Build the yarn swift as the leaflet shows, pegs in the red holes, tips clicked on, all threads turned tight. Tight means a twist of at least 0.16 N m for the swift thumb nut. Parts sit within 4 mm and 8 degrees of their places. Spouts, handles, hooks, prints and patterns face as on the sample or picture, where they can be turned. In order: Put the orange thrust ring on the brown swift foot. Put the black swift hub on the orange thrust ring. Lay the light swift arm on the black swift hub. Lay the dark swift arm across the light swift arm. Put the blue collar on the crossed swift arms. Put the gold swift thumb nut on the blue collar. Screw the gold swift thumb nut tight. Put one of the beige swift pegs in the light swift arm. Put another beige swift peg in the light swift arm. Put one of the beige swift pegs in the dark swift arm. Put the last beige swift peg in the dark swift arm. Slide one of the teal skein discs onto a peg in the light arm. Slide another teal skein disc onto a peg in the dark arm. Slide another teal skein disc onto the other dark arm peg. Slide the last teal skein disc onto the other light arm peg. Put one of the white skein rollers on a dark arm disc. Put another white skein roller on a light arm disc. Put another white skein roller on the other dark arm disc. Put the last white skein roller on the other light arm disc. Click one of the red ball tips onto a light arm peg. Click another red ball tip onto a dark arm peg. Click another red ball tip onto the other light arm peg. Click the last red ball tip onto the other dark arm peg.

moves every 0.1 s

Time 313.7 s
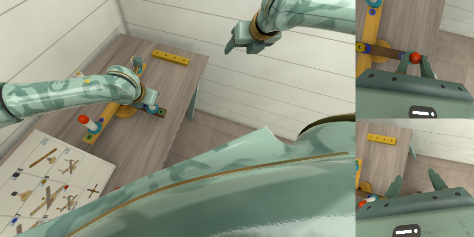C562 R550586358498586550600500504068e618539302 L473617332516587547593504463028e402555275

L496494500499500496500
hold
L499499500500500499518
L500499500
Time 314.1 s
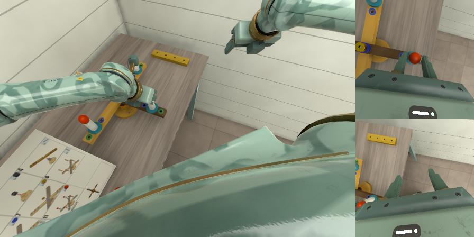C562 R550586358498586550600500504068e618539302 L472616333519587546593500463046e399555273

hold
hold
L500498500
L500487500
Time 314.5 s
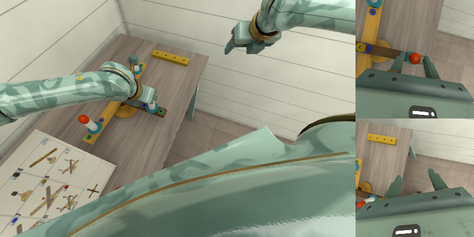C562 R550586358498586550600500504068e618539302 L472615333518587546593500463046e399554273

L499478497
L493487483500501500500
L486502468500502501500
L482516459500503500500
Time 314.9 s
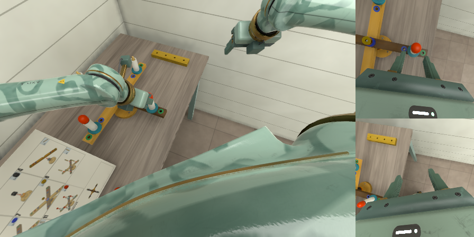C562 R550586358498586550600500504068e618539302 L468612324519587546592501461046e394551270

L481524457499503500500
L482528457499503500500
L482528457500503500500
L482527457500502500500
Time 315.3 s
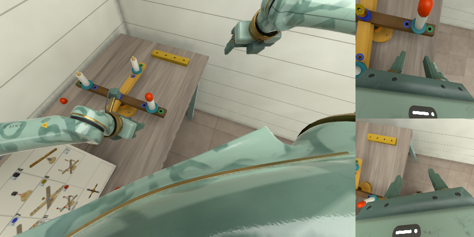C562 R550586358497587550600500504068e618539302 L460624305521587545590500457046e384559257

L482526456500502500500
L482525455499503500500
L482524454499503500500
L483521454500503500500
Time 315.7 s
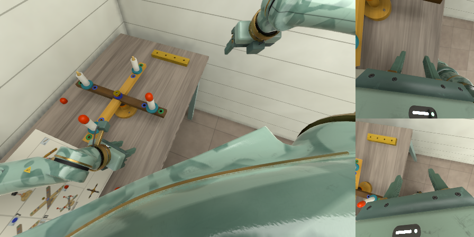C562 R550586358497586550600500504068e618539302 L453634286523587544589500454046e376565240

L483519453500503501500
L483518451500503501500
L483517451500503500500
L484517452500503500500
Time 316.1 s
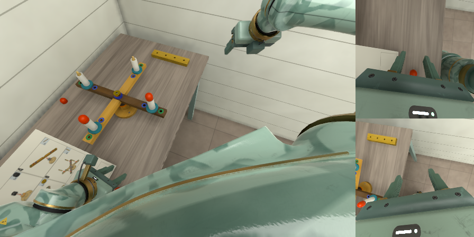C562 R550586358497586550600500504068e618539302 L446641268524587543587501450046e370565219

L486517457499503500500
L489520469
L493520482500501500500
L497513492
